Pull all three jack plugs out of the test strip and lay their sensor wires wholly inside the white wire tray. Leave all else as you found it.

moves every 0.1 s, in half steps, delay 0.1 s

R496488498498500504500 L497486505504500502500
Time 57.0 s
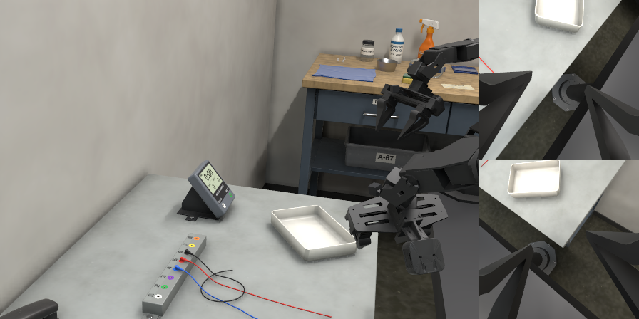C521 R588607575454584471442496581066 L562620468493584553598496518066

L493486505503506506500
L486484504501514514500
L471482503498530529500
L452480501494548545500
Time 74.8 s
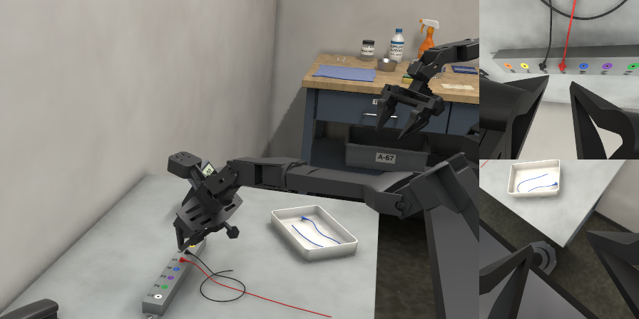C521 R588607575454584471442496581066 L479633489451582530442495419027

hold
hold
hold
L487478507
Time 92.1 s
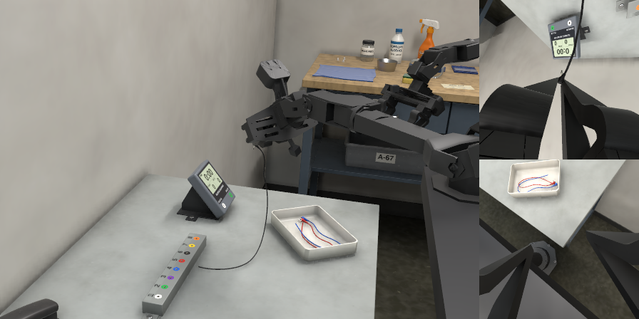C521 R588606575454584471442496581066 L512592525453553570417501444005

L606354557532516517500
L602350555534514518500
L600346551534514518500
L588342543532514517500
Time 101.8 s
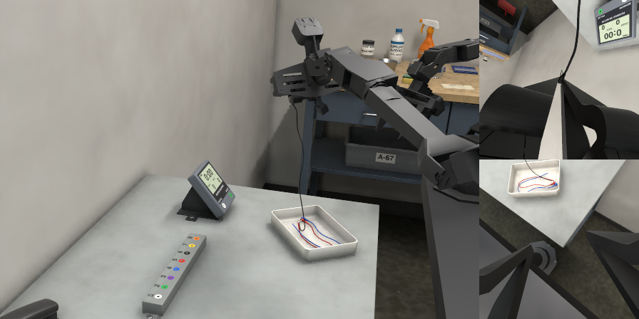C521 R588606575454584471442496581066 L528575539469551580407500464005

L513466480507500504500
L525490470504500502500
L538508463501500503500
L547526464497502501500
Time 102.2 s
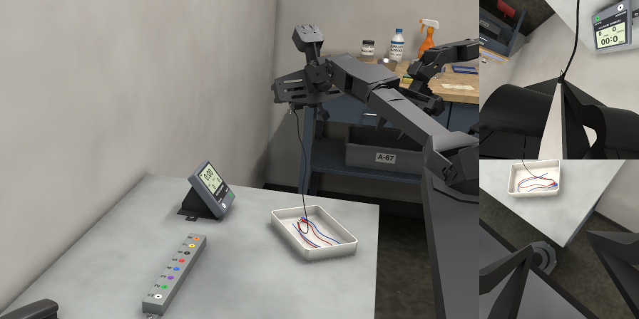C521 R588606575454584471442496581066 L528580537469553579407500463005

L552540471496502500500
L547550484494500499500
L536556497494496499500
L523556512494494499500
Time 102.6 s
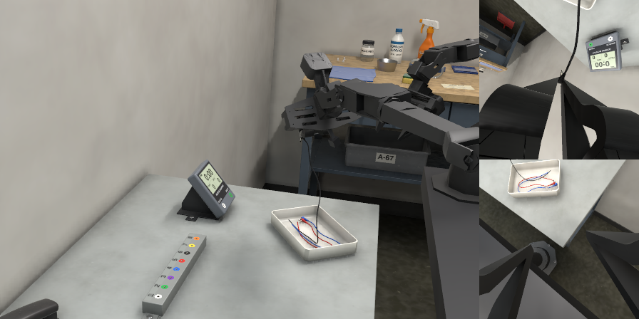C521 R588606575454584471442496581066 L534594534470559575407500463005

L513560527494494499500
L502576539490492497500
L495578547490492497500
L490570549491492495500
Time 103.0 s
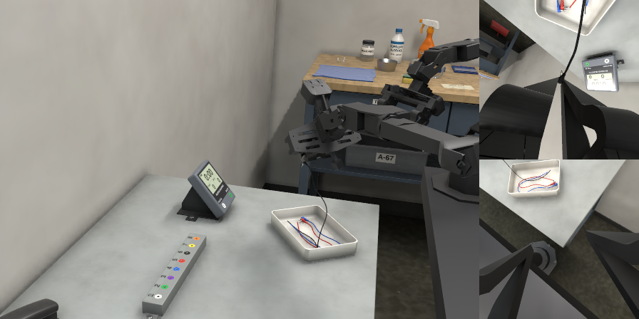C521 R588606575454584471442496581066 L536608537469565569409500459005

L487570545491494495500
L485572533491494495500
L482572520491492495500
L481568510493492496500
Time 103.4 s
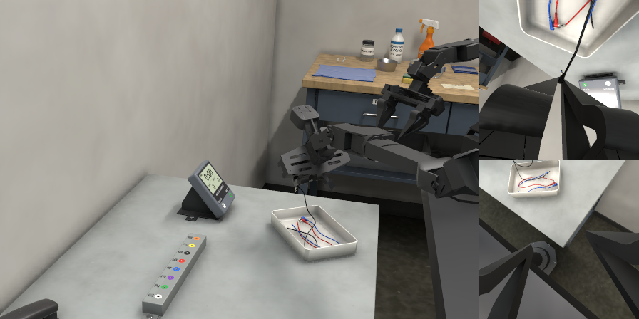C521 R588606575454584471442496581066 L534625542469572562410500456005

L480560503495492497500
L480544499496494498500
L480524499
L479500500502496501500
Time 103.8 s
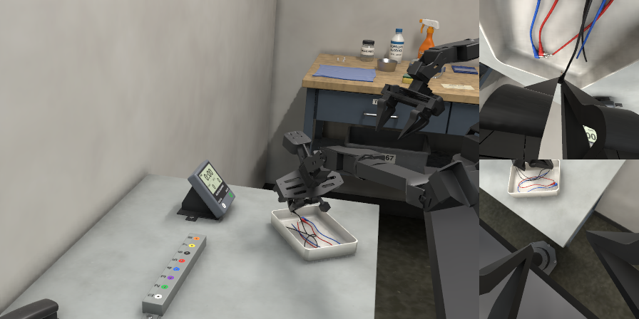C521 R588606575454584471442496581066 L533638542470577556412500453005

hold
hold
hold
L491470509508498502519
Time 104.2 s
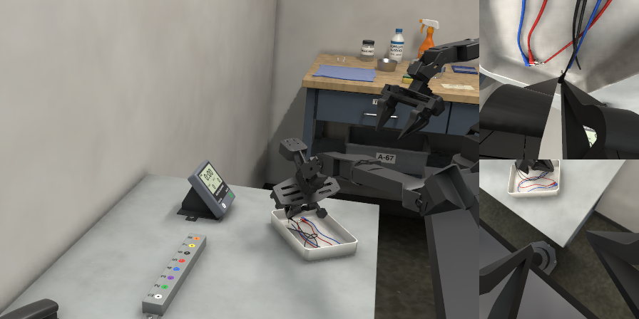C521 R588606575454584471442496581066 L531642541470578554412499452005

hold
hold
L492470507
L492468507
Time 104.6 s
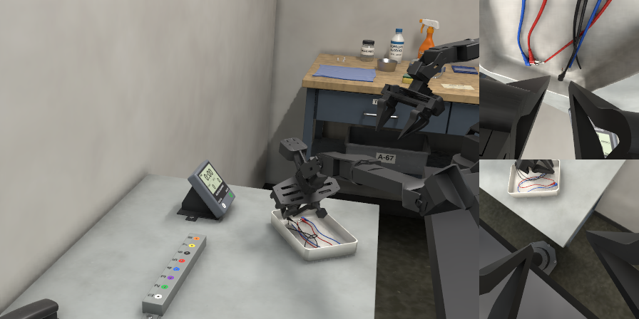C521 R588606575454584471442496581066 L531642541470578555412499452024

L492460502
L494446499
L495416493
L499384486506500501500
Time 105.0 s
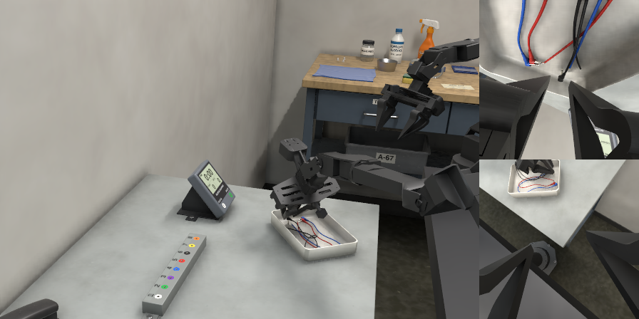C521 R588606575454584471442496581066 L531642541470579554412499452024

L505360478507510504500
L512358470507524504500
L514384465505536503500
L514410462502540501500
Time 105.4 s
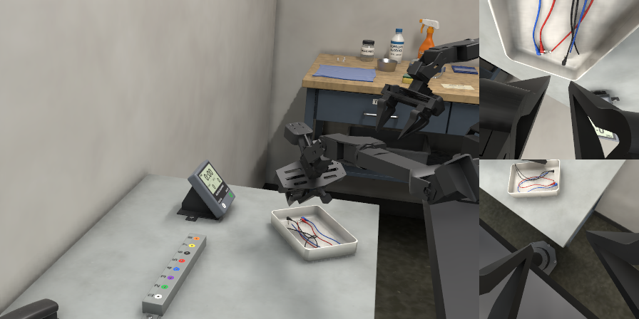C521 R588606575454584471442496581066 L534631537475580555408499460024

L512432461502542501500
L514444465500544500500
L518450466502544501500
L519454469502544501500
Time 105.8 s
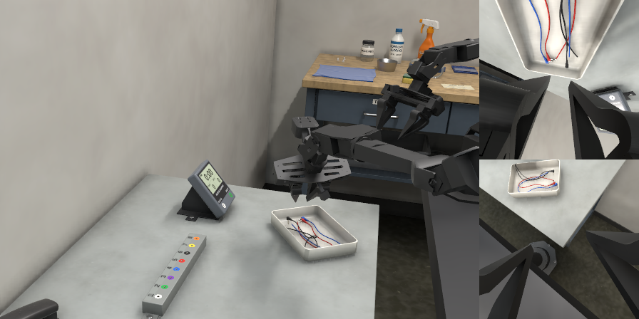C521 R588606575454584471442496581066 L536628532487582556402498481024

L519456469502544501500
L517458468500544500500
L519464460500540500500
L520468454502536501500
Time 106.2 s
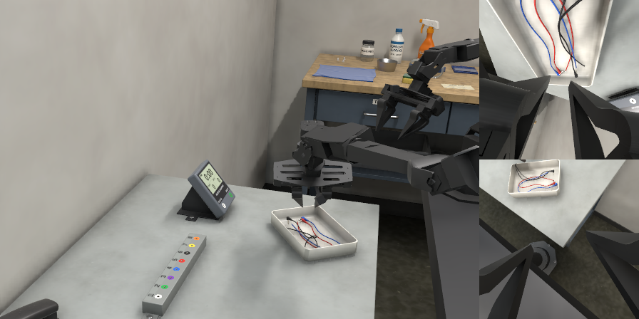C521 R588606575454584471442496581066 L540629527503584554400499507024

L518472458504524500500
L513470464
L507466479508504502500
hold
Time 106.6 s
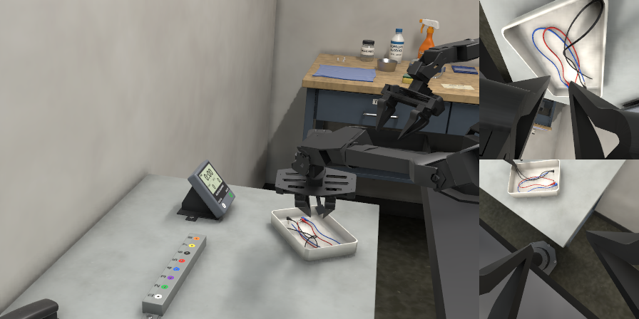C521 R588606575454584471442496581066 L543632520513586550403501523024

L496456498
hold
hold
L492458498509506505500
L491464491511514506500
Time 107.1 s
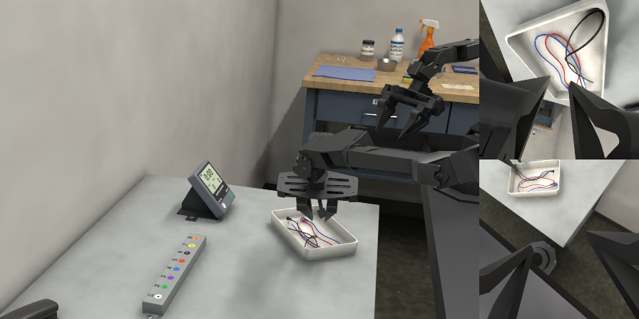C521 R588606575454584471442496581066 L544633518514586550403502523024

L489476483510524503500
L487488477510530503500
L487500482508524502500
L488516489506516501500
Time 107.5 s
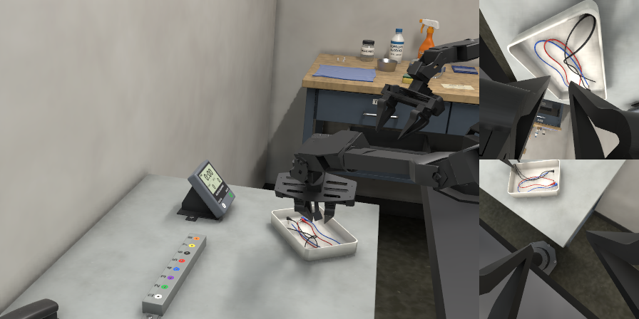C521 R588606575454584471442496581066 L544633516518585550406500535024

L493524496
L496520503
L495508504
hold
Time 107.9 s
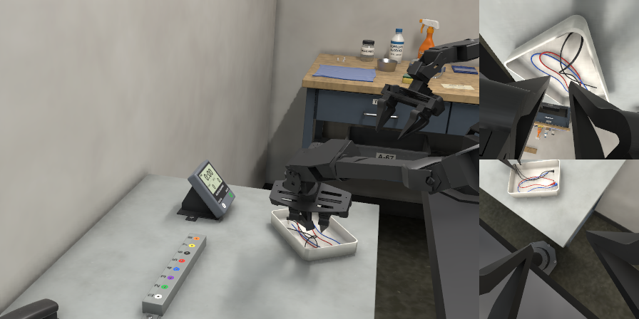C521 R588606575454584471442496581066 L543638514522584549409499542024

hold
L496488503504500500476
hold
hold
